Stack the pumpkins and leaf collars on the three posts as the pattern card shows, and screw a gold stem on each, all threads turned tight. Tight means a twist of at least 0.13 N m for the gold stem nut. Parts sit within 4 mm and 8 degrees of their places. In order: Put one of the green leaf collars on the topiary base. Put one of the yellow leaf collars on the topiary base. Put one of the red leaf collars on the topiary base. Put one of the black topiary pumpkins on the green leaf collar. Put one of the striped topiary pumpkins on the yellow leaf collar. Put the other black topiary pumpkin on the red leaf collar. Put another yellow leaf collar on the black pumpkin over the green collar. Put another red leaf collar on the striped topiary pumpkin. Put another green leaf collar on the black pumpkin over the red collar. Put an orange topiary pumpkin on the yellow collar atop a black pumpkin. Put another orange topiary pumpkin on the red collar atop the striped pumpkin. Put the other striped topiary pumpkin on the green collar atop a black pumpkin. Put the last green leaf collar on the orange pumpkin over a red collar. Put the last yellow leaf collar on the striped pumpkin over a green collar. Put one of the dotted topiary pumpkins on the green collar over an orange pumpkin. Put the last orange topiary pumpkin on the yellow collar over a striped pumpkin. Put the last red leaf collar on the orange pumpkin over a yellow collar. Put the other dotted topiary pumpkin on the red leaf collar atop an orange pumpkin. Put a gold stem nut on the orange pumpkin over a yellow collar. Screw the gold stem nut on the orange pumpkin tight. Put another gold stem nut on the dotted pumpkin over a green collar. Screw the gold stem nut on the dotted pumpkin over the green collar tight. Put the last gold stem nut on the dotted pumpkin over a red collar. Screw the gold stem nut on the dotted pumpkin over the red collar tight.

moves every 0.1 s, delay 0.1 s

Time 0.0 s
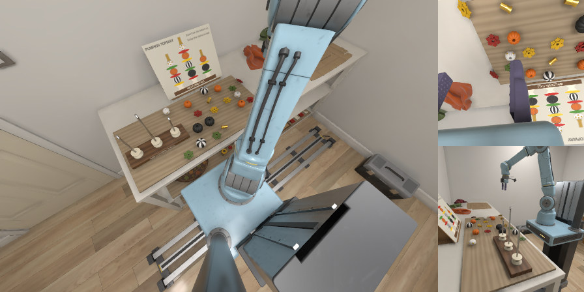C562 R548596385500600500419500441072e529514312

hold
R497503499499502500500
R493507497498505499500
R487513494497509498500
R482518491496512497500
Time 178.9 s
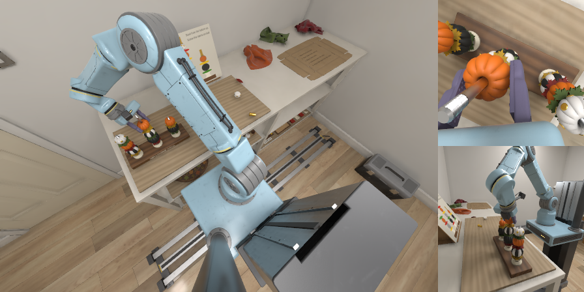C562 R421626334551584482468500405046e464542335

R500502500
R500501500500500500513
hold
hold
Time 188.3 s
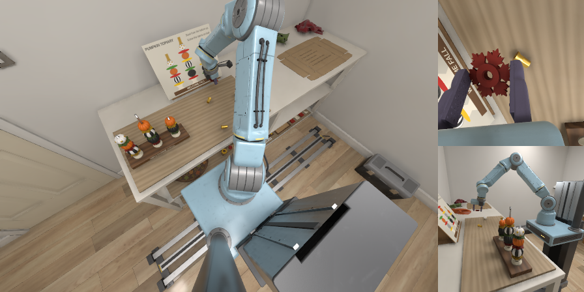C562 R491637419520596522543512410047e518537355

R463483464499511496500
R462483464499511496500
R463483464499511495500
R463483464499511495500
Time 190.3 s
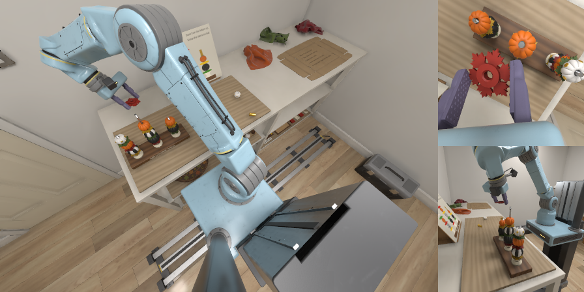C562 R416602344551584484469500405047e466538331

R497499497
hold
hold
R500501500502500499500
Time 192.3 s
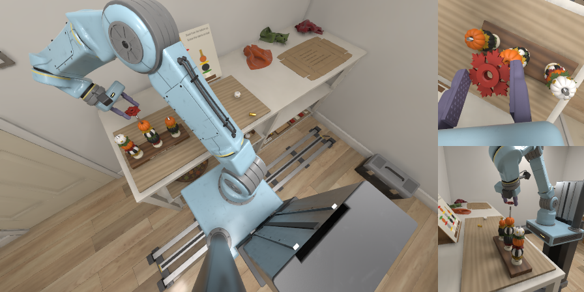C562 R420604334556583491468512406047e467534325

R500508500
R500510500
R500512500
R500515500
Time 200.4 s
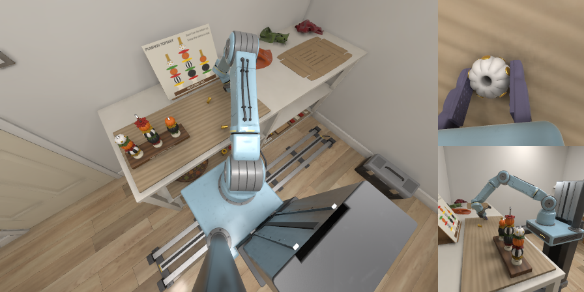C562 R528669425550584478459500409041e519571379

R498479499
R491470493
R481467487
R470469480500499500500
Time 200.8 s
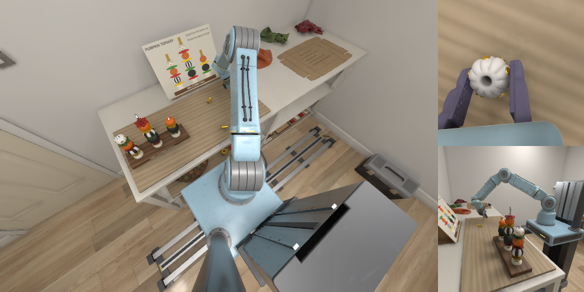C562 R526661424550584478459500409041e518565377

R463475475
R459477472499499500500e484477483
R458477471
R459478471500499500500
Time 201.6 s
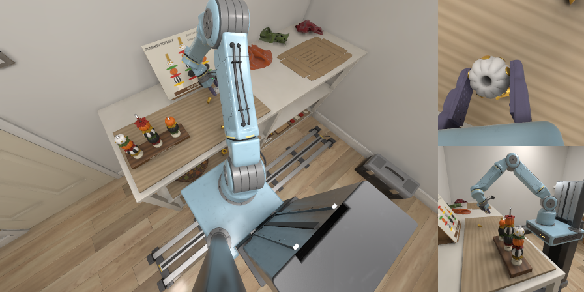C562 R491638399550584480462500408041e502543358

R459479472500499500500e485488484
R459478471500499500500
R460478471
R459478471
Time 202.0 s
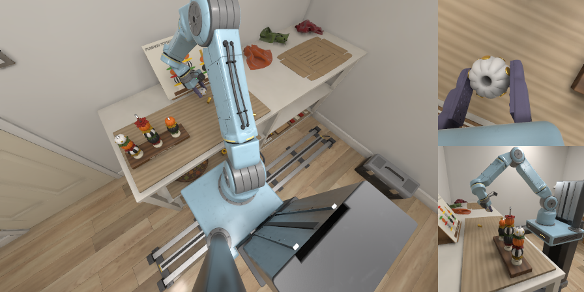C562 R474629387551584480463500407041e495538351

R459479471500499500500
R459479470
R459480469499499500500
R460480470499499500500
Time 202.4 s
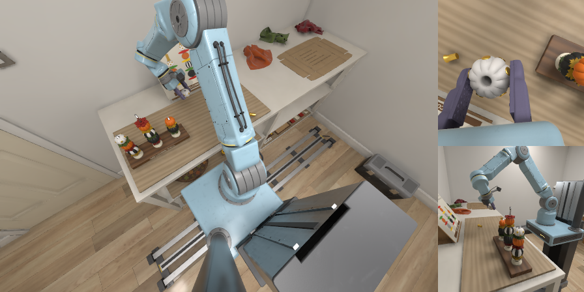C562 R458621375551584481464501407041e489535345

R460481470e483500488
R459481469500499500500e482501489
R460481469e480502488
R460481468500499500500e479503487
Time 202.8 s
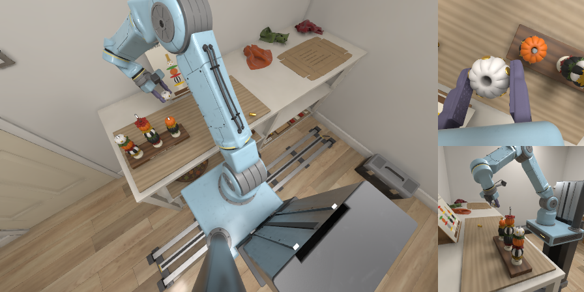C562 R441612362551584481466500406041e481535339

R461482469
R463483471
R467486474499499500500
R474489480
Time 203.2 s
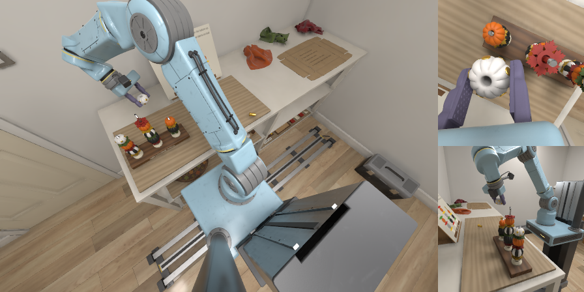C562 R422603347551584482467500406041e469537332

R482492485
R491496492
hold
hold
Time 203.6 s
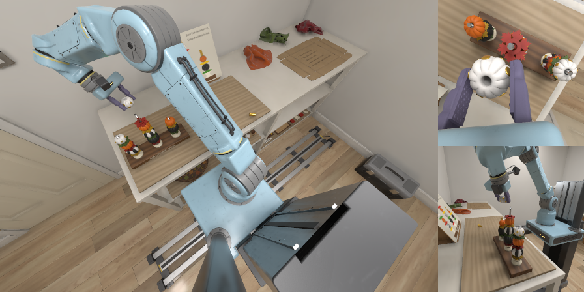C562 R416601341551584482468500405041e466538330

R501500501
hold
hold
R504500494
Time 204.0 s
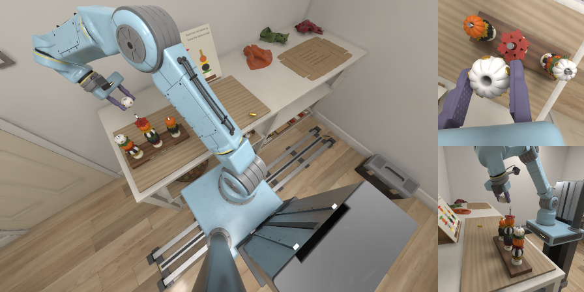C562 R416601342551584482467500405041e466538330

R508501487
R510500485
R510500486
R507502490
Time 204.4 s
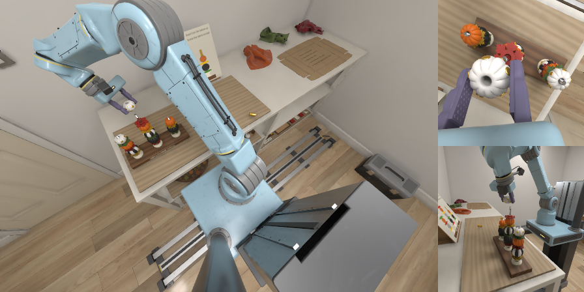C562 R419601337551584482467500405041e469535329

R504504494
R501506497
R500506499
R500508500
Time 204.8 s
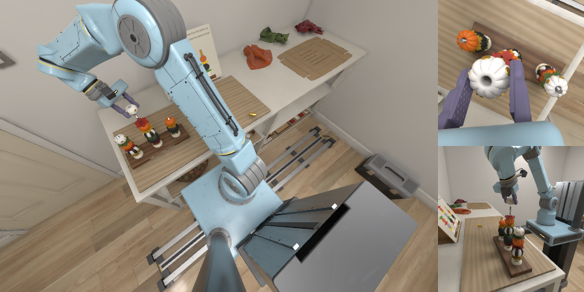C562 R421603334551584482467500405041e470534328

R500510500
R500513500
R500515500
R500520500
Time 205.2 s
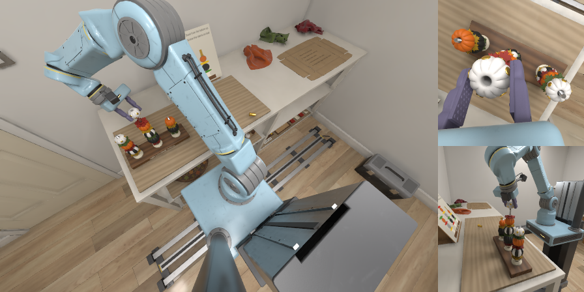C562 R421608334551584482468500405041e469535329

R500523500e495508509
R500518500
R500509501
hold
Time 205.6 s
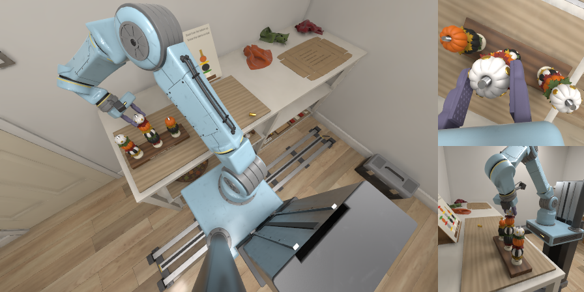C562 R421616334552584482468500405041e467538331

R500500500500500500513
R500500500
hold
hold
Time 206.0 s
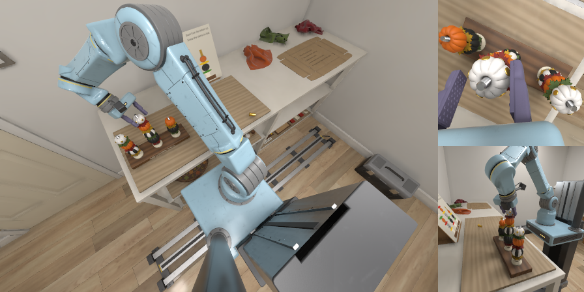C562 R421616334552584482468500405054e467538332

hold
R499500498
R498500496
R499500496
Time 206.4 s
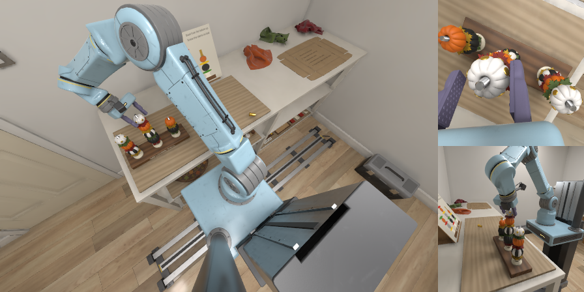C562 R421616334552584482468500405054e467538331

hold
hold
hold
R495492502
R489485506501501500500
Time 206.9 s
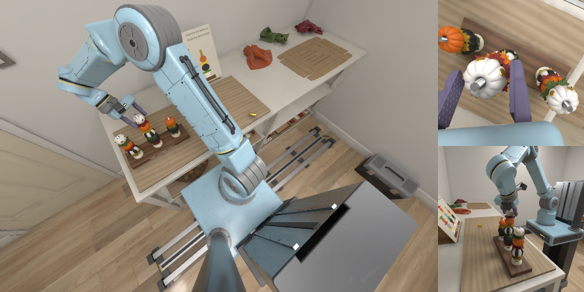C562 R421616333552584482468500405054e467538331

R485486514501506502500
R483491522501511503500
R489500529502515504500
R496508530503516505497
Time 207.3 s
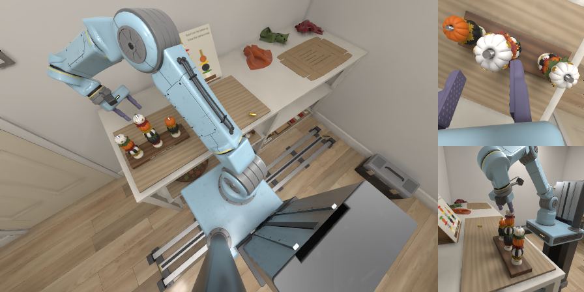C562 R415611339548585479460500409054e465540332

R504513531503517505500
R509515530503517505500
R515517530504517505500
R519516529504517504495
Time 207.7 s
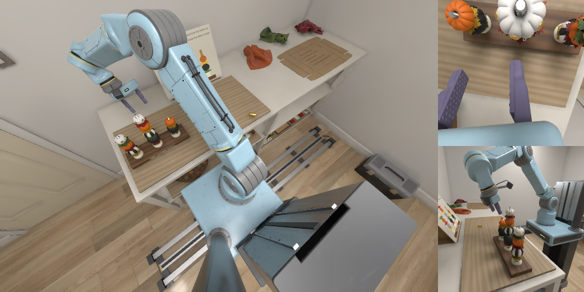C562 R416617353534590472436500423051e471542340

R522516529504518504500
R523517528505517504496e522497513
R525518529505517503500
R526518528505517503497
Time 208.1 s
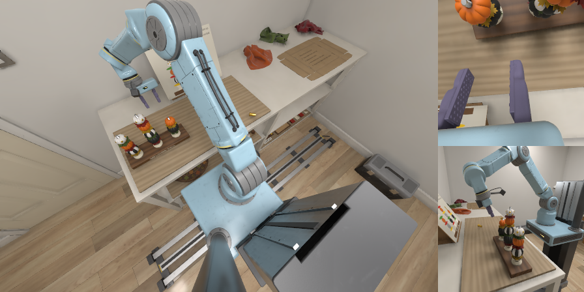C562 R425624366521593471418500442042e479540346

R527518528505517503500
R528517528505517503496
R529518529506517502500
R529518529506517501500
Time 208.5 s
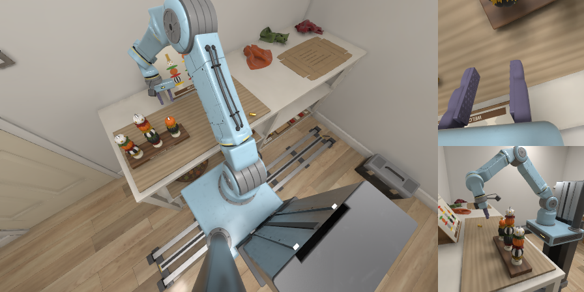C562 R437632379509596474406500465035e487540350

R530517529505517501500
R530518529505517501500
R531518529506518501500
R531518528506517500500
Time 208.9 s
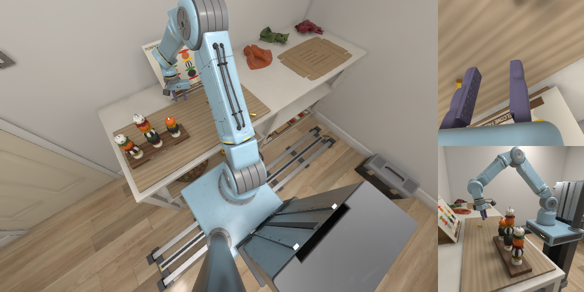C562 R450640391502598480400500491035e493541354

R532518528506517499500
R531518529506517499500
R532518529506517499500
R532518529505517499500e512510514
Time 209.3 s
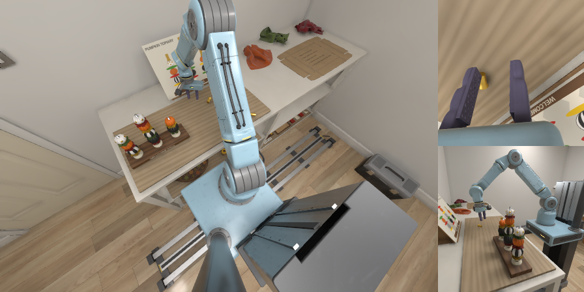C562 R463647404498599489401500517035e497544358

R530518527505516499500
R526519523505514499500
R517519515503509499500
R509517508502504499500
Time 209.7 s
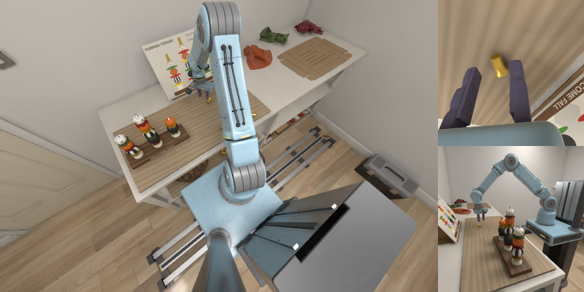C562 R474655414498600495407500537035e500548363

R504511504501502499500
hold
hold
hold
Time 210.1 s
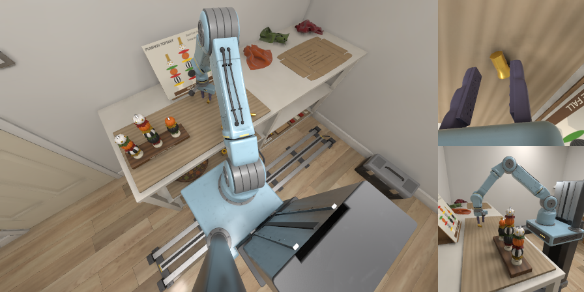C562 R477660416499600497409500541035e500551365

R501504499500494500500
R502508500500489500500
R503512502500490500500
R503513504500494500500
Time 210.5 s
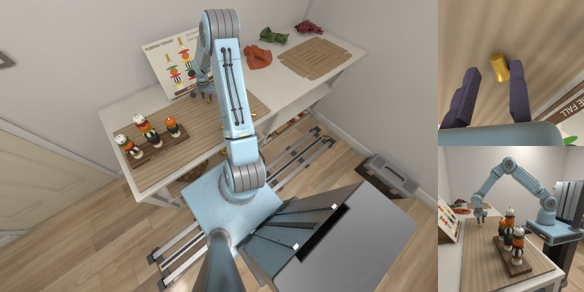C562 R477662416499600497405500531035e501552366

R503515505
R503515506
R504512504
R505508502
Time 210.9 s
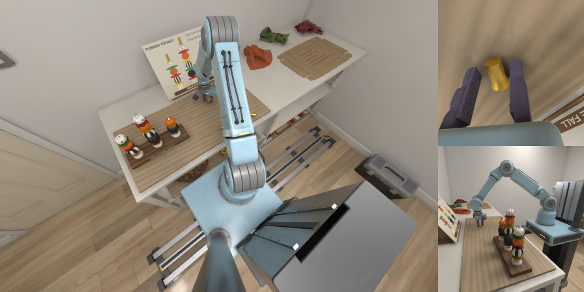C562 R479669419499600496404500528035e501558370

R506505501
R505503500
hold
hold
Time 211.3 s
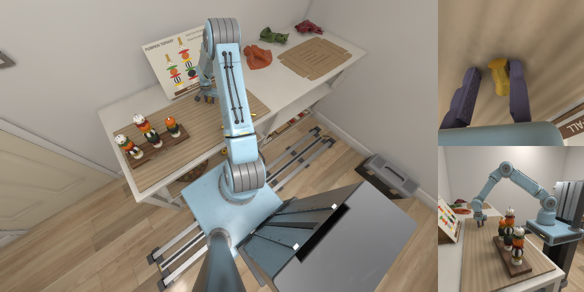C562 R481670419499600497404500528035e502558371

R501500500500500500475
hold
hold
hold
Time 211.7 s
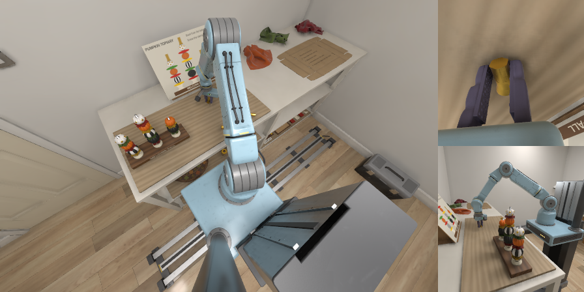C562 R481670419499600497404500528018e502558371

hold
hold
hold
hold
R500490500
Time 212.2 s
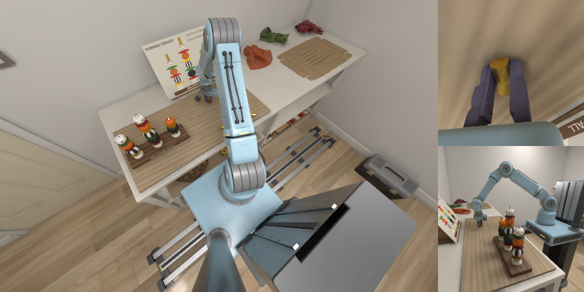C562 R481670419499600497404500528017e502558371

R499479498499500501500
R496471490494501502500
R492469481488502503500
R487473473482503506500
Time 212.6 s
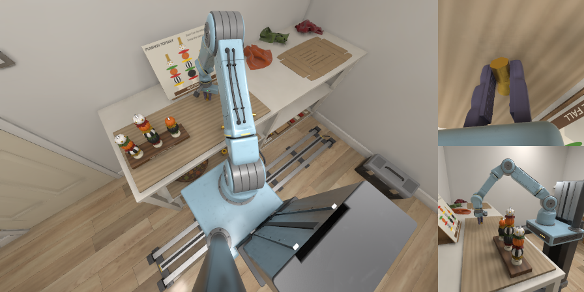C562 R480661416497600491404500529017e504554368

R485479466478504508500
R484482463476505509500
R483482463476505509500e515503504
R483482463476504510500
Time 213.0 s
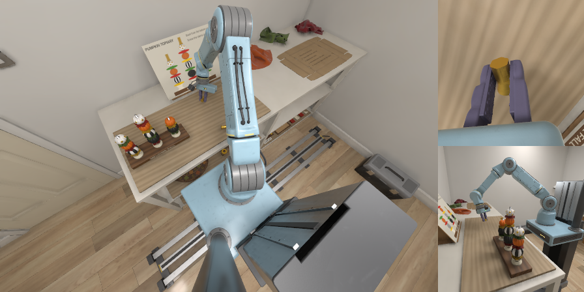C562 R474651402485591461406500535017e509551367

R483481463476504510500
R483480463476505510500
R482479464476505511500
R483479465477505512500
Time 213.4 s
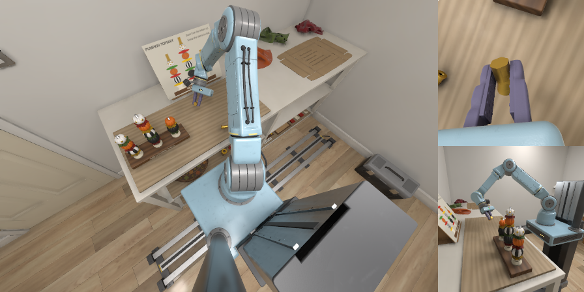C562 R467643386470570435409500542017e514552368

R483479465477504512500
R483479464477504512500
R484479465478504512500
R484478466478505513500
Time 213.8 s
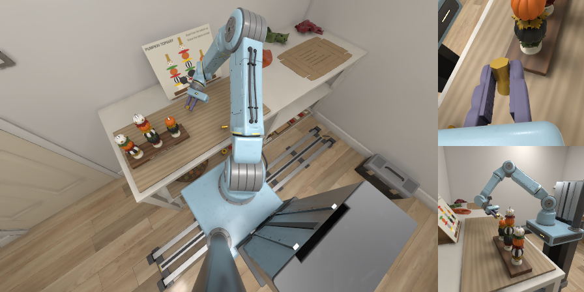C562 R459633369455534418412500548017e520555371

R484478467478505513500
R486480470480504512500e512514508
R488482474482504511500
R490486479486503510500
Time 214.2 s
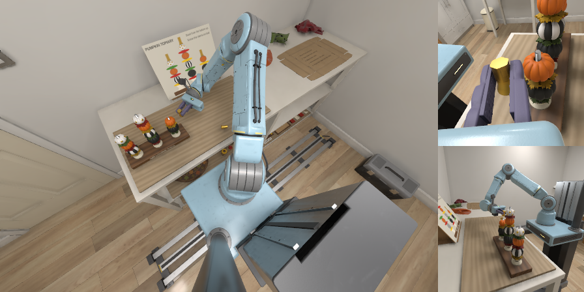C562 R453625357447505416415500553017e523558373

R492490485490502507500
R497495492494501503500
R500498498
hold
